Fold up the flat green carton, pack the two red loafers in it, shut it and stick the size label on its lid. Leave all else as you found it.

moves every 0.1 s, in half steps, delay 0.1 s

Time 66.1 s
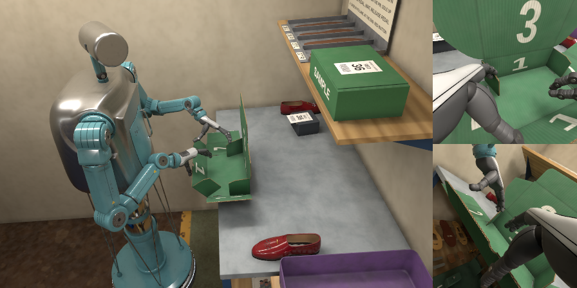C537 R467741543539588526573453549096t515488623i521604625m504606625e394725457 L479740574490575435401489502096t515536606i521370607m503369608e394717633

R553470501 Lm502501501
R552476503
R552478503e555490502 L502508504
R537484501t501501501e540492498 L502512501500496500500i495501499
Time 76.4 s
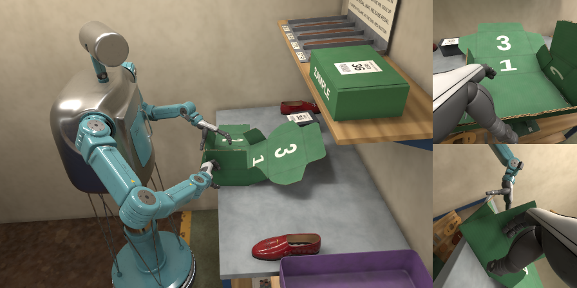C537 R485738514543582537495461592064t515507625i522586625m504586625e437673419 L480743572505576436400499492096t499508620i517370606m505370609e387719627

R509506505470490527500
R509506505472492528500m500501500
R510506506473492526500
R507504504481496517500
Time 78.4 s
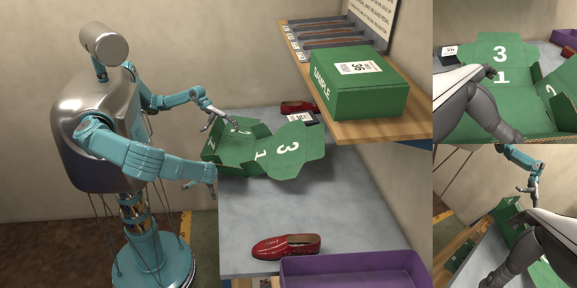C537 R481728494517597517494483598096t516477618i521616618m504617619e443638421 L491728581493574433400492501096t515536606i521370607m504370608e404713636

R504462505532508498500t498493492m500509493 L587486568492520509500
R514456532533514499500t500497496m500505496 L585484572495518509500
R520450552532518498500 L584486571497516510500
R523452563526518499500 L576492559503512511500
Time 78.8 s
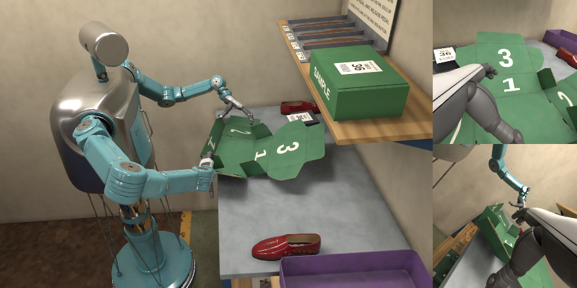C537 R482718495520591536500463593096t515464606i521629607m504630609e433646412 L509725595478569431403486517096t515536606i521370607m504370608e426704636

R523460563519516500500 L569498548506508510500
R521464566513516501500 L563506540509504508500
R521468571509518501500 L553516529512498507500
R521472575508520502500 L547524519513494505500
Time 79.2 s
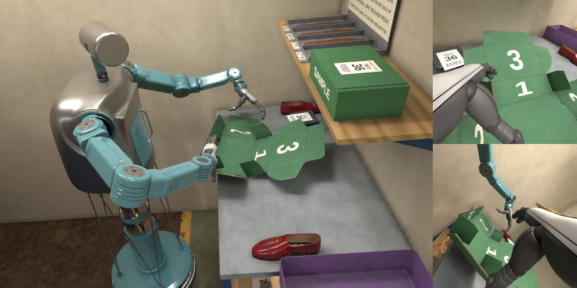C537 R487709508525585546511450586096t515464606i521630607m504630608e436650414 L523724606468568435405479524096t515536606i521370607m504370608e446688631

R524474584505522503500 L532524509511494504500
R527478595503526507500 L514512504
R526486604500528507500
R526496609498530508500
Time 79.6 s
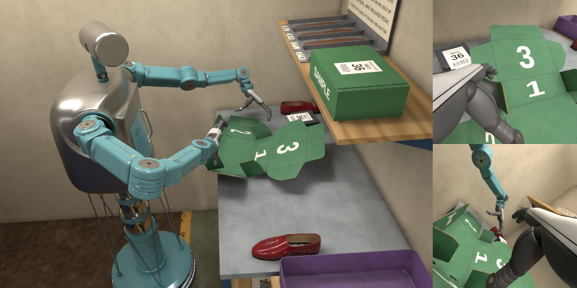C537 R493704526530585544526448581096t515464606i521630607m504630608e446651423 L530727608467572438406474520096t515536606i521370607m504370608e455677625

R525510606493532508500
R524526605491534511500e565510622
R521542598488534512500e554512628
R517556592487532513500e541520631
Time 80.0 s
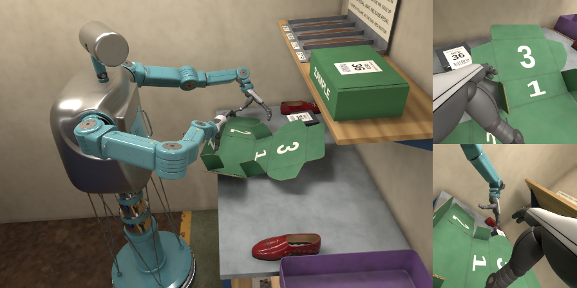C537 R498706547532588534547454575096t515464606i521630607m504630608e461653444 L530728608467572439405474520096t515536606i521370607m504370608e455677625

R511572579486530515500e526530620
R508584568485528517500e514536618
R507594555484526519500
R504600544484522519500
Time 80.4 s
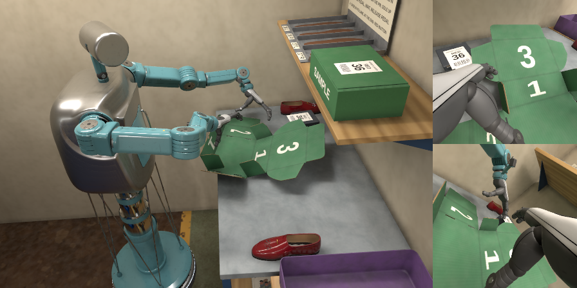C537 R500722565526595516570470565096t515464606i521630607m504630608e467660475 L530728608468572439405474520096t515536606i521370607m504370608e455678625

R501604533485516521500
R501604526487512522500e474578559
R501594517490506524500e468586542
R502580508492502525500e468576530
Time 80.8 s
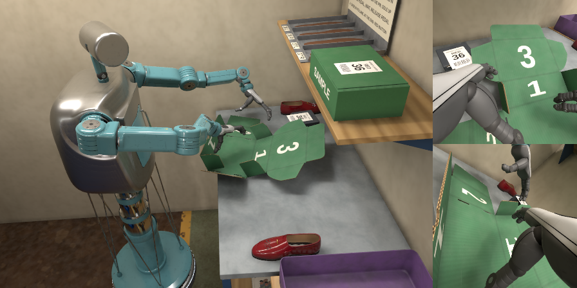C537 R500741571513599505579486559096t515464606i521630607m504630608e464670486 L530728609468572439405474520096t515536606i521370607m504370608e455678625

R502552504494500518500e477548523
R501524503
hold
L500500500
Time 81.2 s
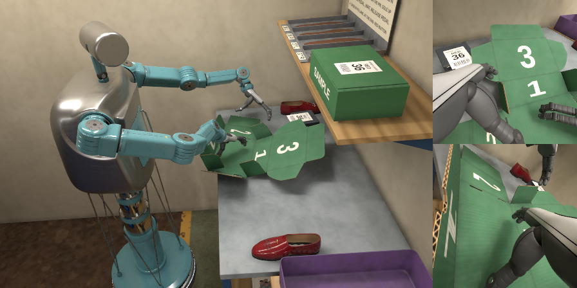C537 R500753572500600500581500559096t515464606i521630607m504630608e459681492 L530728609468572438405474520096t515536606i521370607m504370608e455677625

hold
hold
hold
R500504500
R501524498
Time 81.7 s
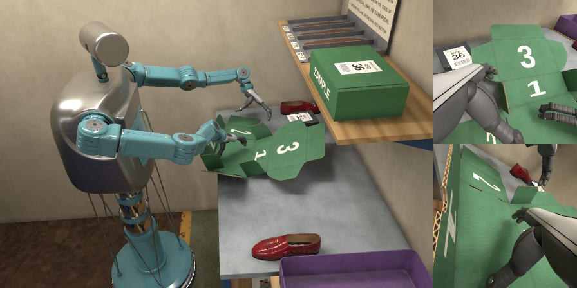C537 R500753572501600500581499559096t515464606i521630607m504630608e459681491 L530728609468572438405474520096t515536606i521370607m504370608e455677625

R499544497e480538507
R498546499e474546508
R500536500e475540506
R500520500e484524504
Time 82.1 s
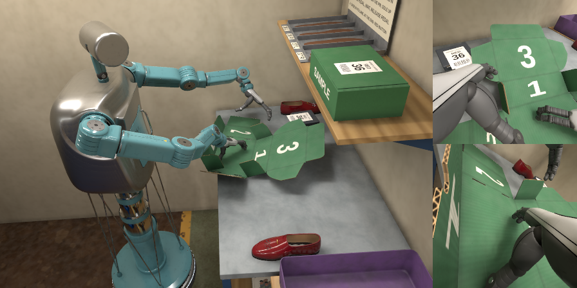C537 R500760572501600500581499559096t515464606i521630607m504630608e456687493 L530728608468572438405474520096t515536606i521370607m504370608e455677625

R500508496500498500500e490516497
R497504482500496500500e495514476 L493500489500496500500
R492504467500492500500e502514457 L482502475500492500500
R488502458500490500500t499500500m500499501e508508444 L472502465499490502500
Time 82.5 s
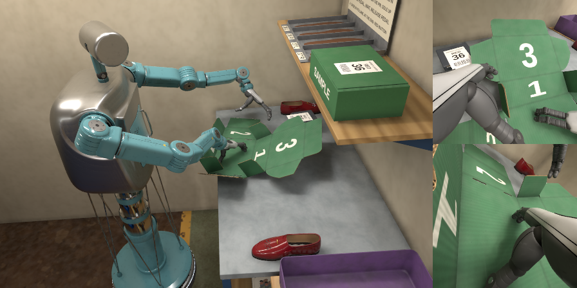C537 R500762571501600501580499560096t516464606i521630607m504631607e453691492 L530727608468572438405474519096t515536606i521370607m504370608e453680626

R487502451500490500500 L471498462499490502500
R488502446499490502500 L471498459500490500500
R486504445499488502500t499500501m500499501 L469500458500488500500
R485504447500488500500 L469500458498488499500
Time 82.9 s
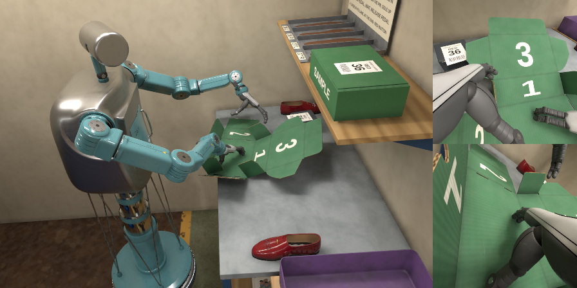C537 R497762562501600501575499566096t515463606i521630607m504631608e455692480 L524728600472572436404474512096t515536606i521370607m504370608e442693631

R485504447500488500500 L470500461498488499500
R485504447499488502500m500498501 L470500461498490499500
R486504445499488502500 L471500459499490502500
R486504445500488500500t498500500e500486444 L471498459499488502500
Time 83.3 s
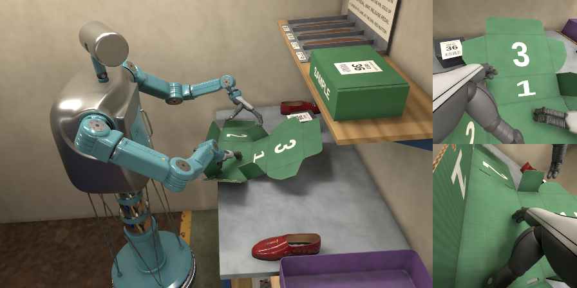C537 R494762552501600501569499572096t516463606i521630607m504631608e455692468 L517728592479572434403474503096t515536606i521370607m504370608e433701633

R486504445500488500500 L471500459500488500500
R489504456499490502500 L477500468500492500500
R493504477t498501500 L487500483
R496504491t498501500m499499501
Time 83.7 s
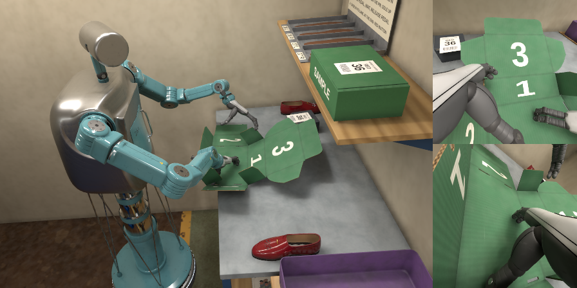C537 R492762542501600501564499577096t514463607i521630607m504630608e455689458 L512728584484572433404474496096t515536606i521370607m504370608e428706632

hold
Rt500500499 L502500501
Rt501500500
Rt502500500
